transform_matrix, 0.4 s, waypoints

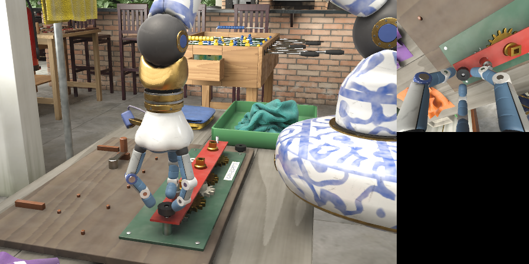R 389 197 90, 0 1 -100, -84 -54 0, 34, tips 0 -25 146, 22 13 146, -22 12 146. Base. Camera 170 784 397, 26 -92 -30, -96 -27 0
matrix: 0.542 -0.840 0.002 0.389 -0.840 -0.542 0.006 0.197 -0.004 -0.004 -1.000 0.090; gripper: 0.034; thumb: 0.000 -0.025 0.146; index: 0.022 0.013 0.146; middle: -0.022 0.012 0.146
base: 0.000 0.000 0.000

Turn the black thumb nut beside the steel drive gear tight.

matrix: 0.939 -0.344 -0.002 0.390 -0.344 -0.939 0.004 0.197 -0.003 -0.003 -1.000 0.076
